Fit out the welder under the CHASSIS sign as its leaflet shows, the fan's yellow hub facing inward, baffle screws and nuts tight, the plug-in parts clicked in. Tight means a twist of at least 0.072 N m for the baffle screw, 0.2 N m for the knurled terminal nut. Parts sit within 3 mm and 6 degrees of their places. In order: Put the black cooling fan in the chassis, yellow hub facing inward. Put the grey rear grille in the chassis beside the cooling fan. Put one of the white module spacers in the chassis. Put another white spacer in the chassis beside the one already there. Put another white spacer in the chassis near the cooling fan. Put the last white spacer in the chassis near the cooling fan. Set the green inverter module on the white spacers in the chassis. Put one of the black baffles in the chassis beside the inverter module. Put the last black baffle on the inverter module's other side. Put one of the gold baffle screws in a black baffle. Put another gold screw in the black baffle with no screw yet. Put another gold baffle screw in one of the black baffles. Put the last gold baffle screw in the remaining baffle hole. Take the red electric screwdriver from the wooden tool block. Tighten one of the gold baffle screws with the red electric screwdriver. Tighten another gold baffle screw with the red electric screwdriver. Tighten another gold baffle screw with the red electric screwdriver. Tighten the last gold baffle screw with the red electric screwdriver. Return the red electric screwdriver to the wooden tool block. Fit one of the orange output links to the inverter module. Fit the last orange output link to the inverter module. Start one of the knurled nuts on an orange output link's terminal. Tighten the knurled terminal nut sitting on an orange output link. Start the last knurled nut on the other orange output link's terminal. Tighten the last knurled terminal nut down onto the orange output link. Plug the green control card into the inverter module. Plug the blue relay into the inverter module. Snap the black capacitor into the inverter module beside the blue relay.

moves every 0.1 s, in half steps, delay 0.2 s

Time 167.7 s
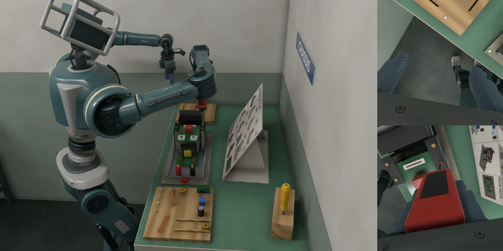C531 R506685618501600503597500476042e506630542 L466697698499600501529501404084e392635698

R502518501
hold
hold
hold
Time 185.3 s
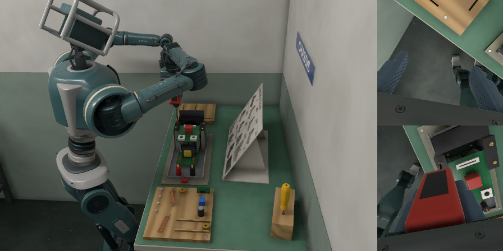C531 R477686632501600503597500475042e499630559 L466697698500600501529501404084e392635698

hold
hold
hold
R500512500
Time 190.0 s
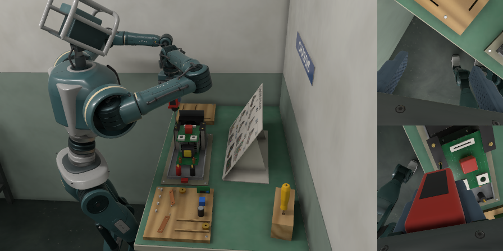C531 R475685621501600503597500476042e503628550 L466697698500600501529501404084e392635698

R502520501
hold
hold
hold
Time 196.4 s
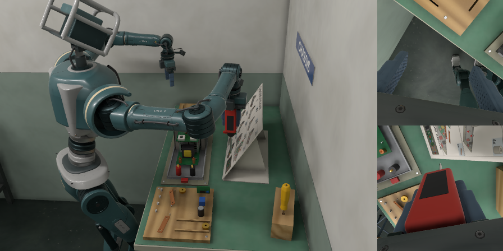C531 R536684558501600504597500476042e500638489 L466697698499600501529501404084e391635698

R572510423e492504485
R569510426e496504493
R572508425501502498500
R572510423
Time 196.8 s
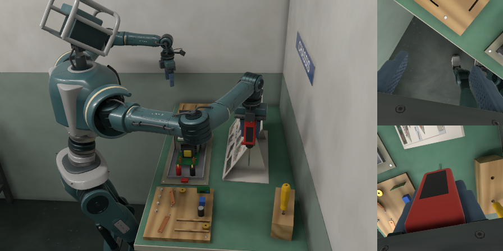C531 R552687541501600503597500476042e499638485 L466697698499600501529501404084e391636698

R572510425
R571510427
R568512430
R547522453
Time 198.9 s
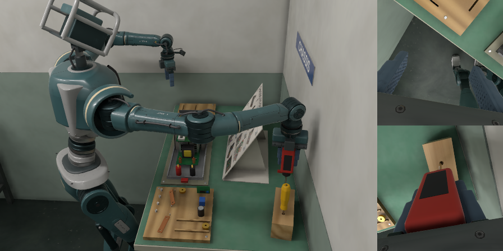C531 R577698513502600503597498474042e503643493 L466697698499600501529501404084e392635698

R500518500
R502522501
R500530500
R500540500
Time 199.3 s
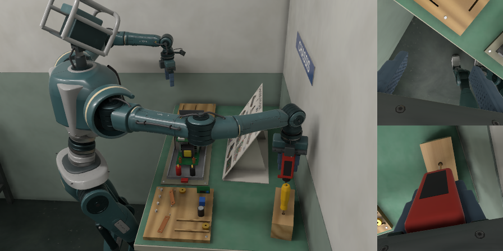C531 R577703513503600503597498474042e503645493 L466697698499600501529501404084e392635698

R501548502
R502546501
R502540501
R500520500
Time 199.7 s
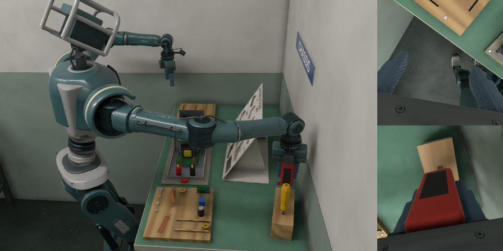C531 R577712513502600503597498474042e503649494 L466697698499600501529501404084e392635698

R500504500
hold
hold
R500504500500500500518
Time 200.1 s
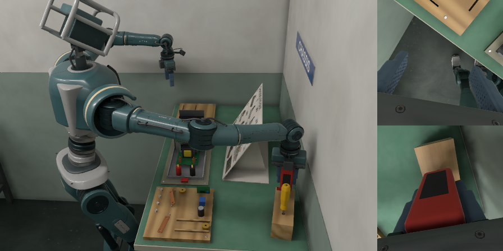C531 R577716513502600503597498474042e504650495 L466697698500600501529501404084e392635698

hold
hold
hold
R501490498
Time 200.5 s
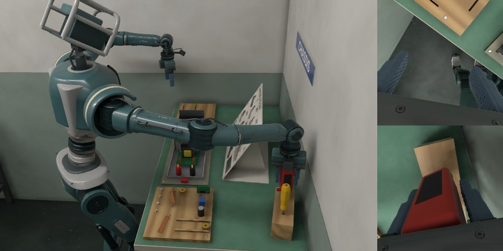C531 R577717513502600503597498474060e504650495 L466697698499600501529501404084e392636698

R501472498
R500450500
R500434500
R498428499
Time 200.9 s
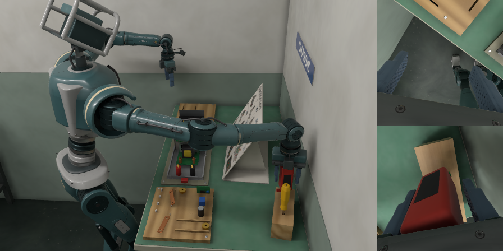C531 R577713513502600503597498474060e503648494 L466697698499600501529501404084e392635698

R498426499
R498434499
R499448502
R500470500
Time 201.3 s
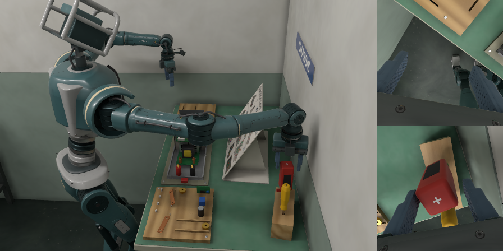C531 R577697513503600503597498474060e503642493 L466697698499600501529501404084e392635698

R500486500
hold
hold
hold
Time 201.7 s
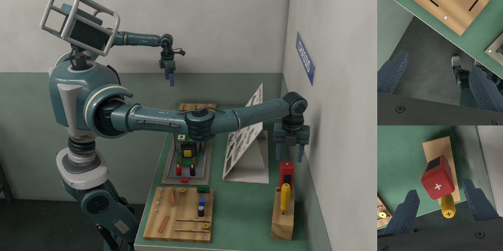C531 R577691513502600503597498474060e503641494 L466697698499600501529501404084e392635698

hold
hold
R502502501
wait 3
R499500498 B497501495
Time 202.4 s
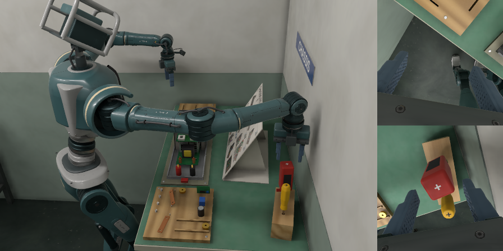C531 R577691513502600503597498474060e503641494 L466697698499600501529501404084e392635698

B487504481
B474508463
B466512450
B464512448
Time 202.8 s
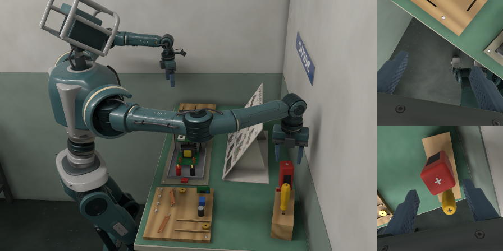C531 R572692506502600503596499471060e493641486 L468697695499600500525501403084e393636696

B470510457
B483506475
hold
hold
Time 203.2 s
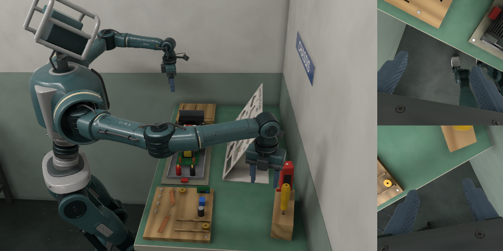C531 R546691478503600503591498458060e469641472 L470697680500600501512501401084e397635692

hold
hold
hold
hold
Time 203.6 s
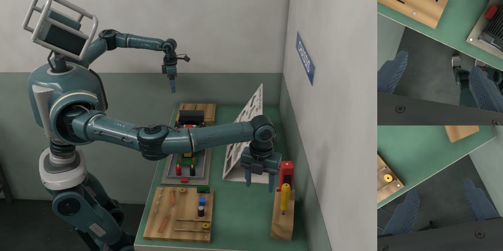C531 R547692478503600503590498457060e470641472 L471697680499600501511501401084e397635693

hold
R482512513501506498532
R461524528503514497500
R443536540504522495500
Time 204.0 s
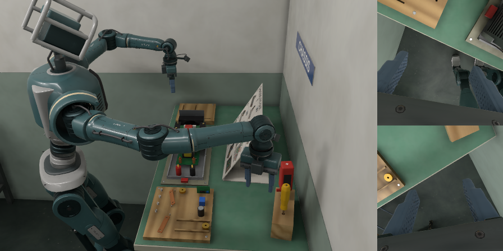C531 R546692478503600503590498457060e469641470 L471697680500600501511501401084e397635693

R432542549506526493500
R424546553507528492500
R424546555507528492500
R424548555506528493500
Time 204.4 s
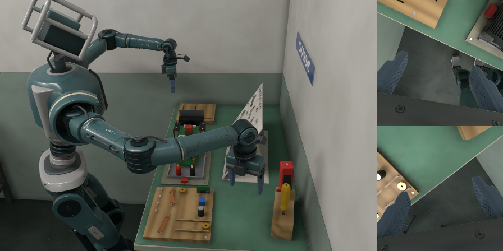C531 R533700488508600505582496443092e457645457 L470697680500600501511501401084e397636693

R424548553508528494500
R424550553508528494500
R424548553506528493500
R424548555506528493500
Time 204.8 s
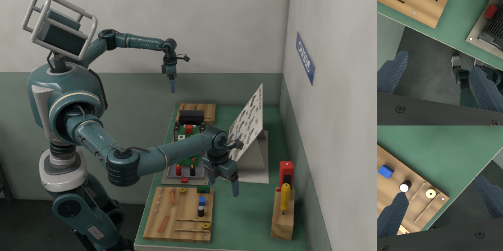C531 R516710499516599507568495427092e448647450 L470697680500600501511501401084e397635693

R426546553507528492500
R426548553507528492500
R426548553508528494500
R424548555508530494500
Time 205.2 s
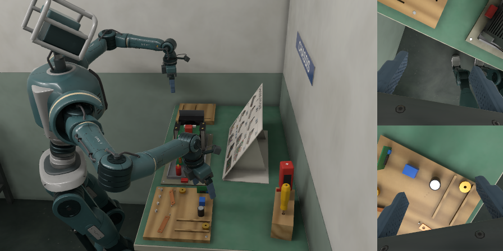C531 R500720511523597507551494414092e445649448 L470697680500600501511501401084e397635693

R426548553507530492500e528518519
R427546552507528492500e536524527
R429544552507526492500e544532536
R442536541506522495500
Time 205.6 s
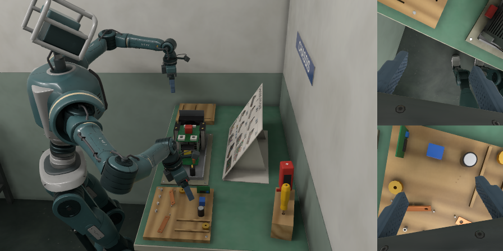C531 R483731523530595506531497405092e451653452 L470697680500600501511501401084e397636693

R458528531505518497500
R478514517
R492504506
R500500500
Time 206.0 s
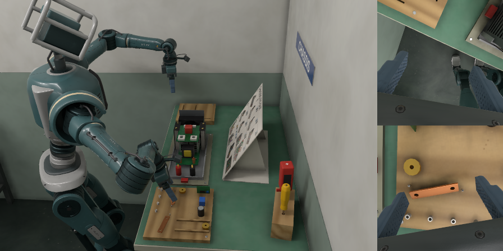C531 R471738531534594505517500401092e457659459 L470697680500600501511501401084e397636693

R501500498500500500500
hold
R502502501
R503518505
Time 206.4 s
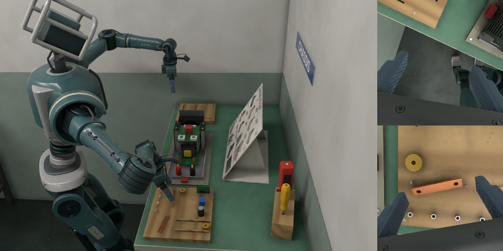C531 R471738531534594505516500401092e457659459 L470697680500600501511501401084e397636693

R505532510
R507536510
R508532507
R505520504
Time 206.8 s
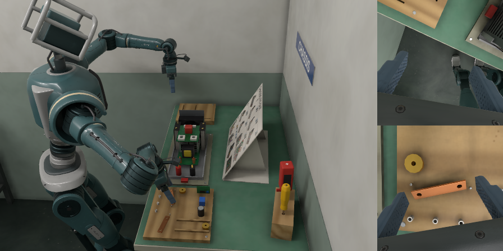C531 R472743533534594505516499401092e459662461 L470697680500600501511501401084e397636693

R504510501
R502504501
hold
hold
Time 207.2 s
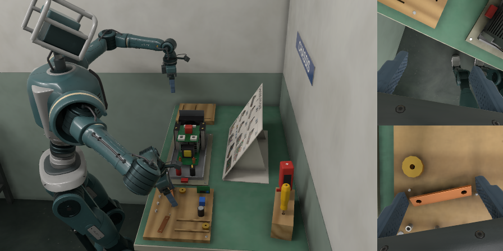C531 R473746533534594505516499401092e460663462 L470697680500600501511501401084e397636693

R500500500500500500460
R500500500500500500460
R500500500500500500460
R500500500500500500490
R500500500500500500490
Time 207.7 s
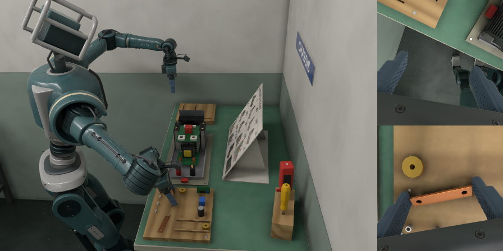C531 R473746533534594505516499401081e460664462 L470697680500600501511501401084e397636693

R500500500500500500490
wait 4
R504480507501500504500
R511462520500502508500
R524462547498508520500e540484541
R538472571496514534500
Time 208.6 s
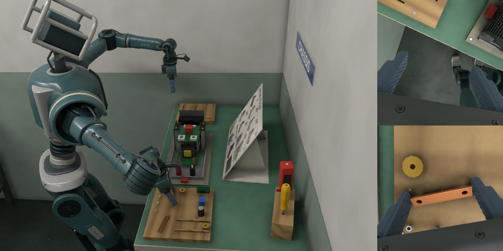C531 R474744534532595505516500401081e461662463 L470697680500600501511501401084e397636693

R546472586496516541500
R545470590496516543500
R543474590498516541500
R542476591500516542500
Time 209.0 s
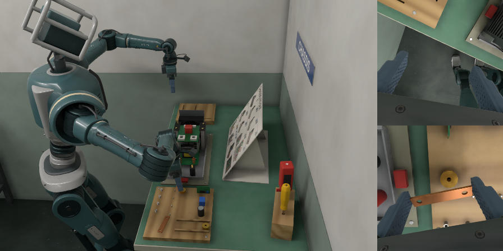C531 R482737549508600500506500400081e473660481 L471697680500600501511501401084e397636693

R542480591502516542500
R541486587503516540500
R532502563502512530500
R520514539501508517500
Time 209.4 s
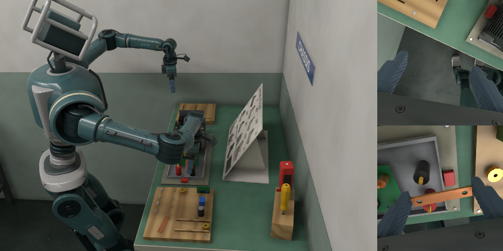C531 R492732569477597501495500400081e480663503 L470697680500600501511501401084e397636693

R510514515
hold
hold
R500500500500500500500
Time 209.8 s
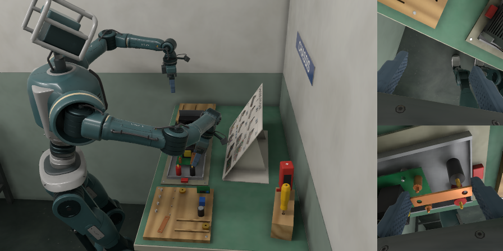C531 R496734577466594503490499401081e480665511 L470697680500600501511501401084e397636693

R500500500
R500502500
R497508503499500496500
R495514509500502494500
R496514507500502494500
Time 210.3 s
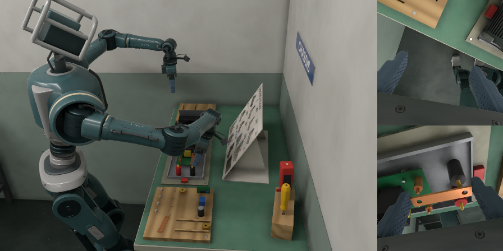C531 R496735577468595503490499401081e480665511 L470697680500600501511501401084e397636693

R499514502
R500512500
R498514499
R500514500
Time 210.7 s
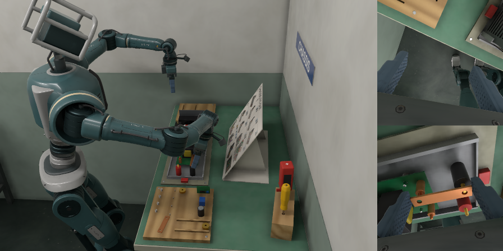C531 R495738578470595503489500401081e480667511 L470697680500600501511501401084e397636693

R500514500
hold
R498508501
hold
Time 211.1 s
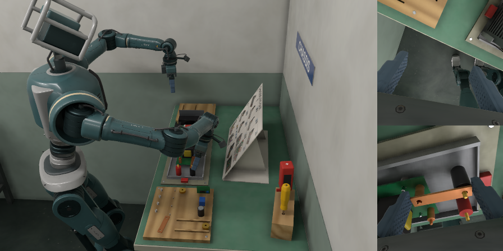C531 R495740578470595502489499401081e480667512 L470697680500600501511501401084e397636693

hold
R498492501
R498476501
R499466502
R499466502
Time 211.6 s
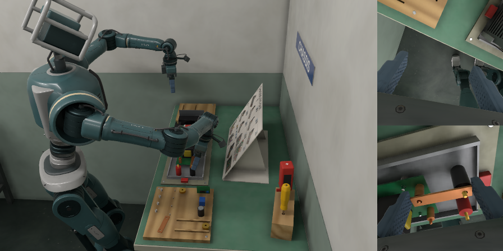C531 R495738578470595503489500401081e480666511 L471697680499600501511501401084e397636693

R500480500
hold
R500498500
hold
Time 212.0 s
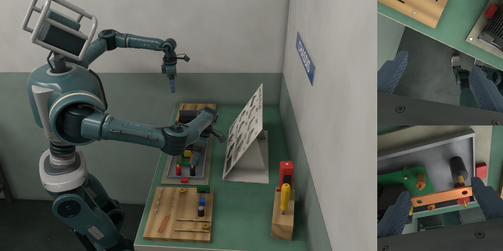C531 R495733578470595503489500401081e480664510 L470697680500600501511501401084e397636693

hold
hold
R502512501500498500500
R502522499
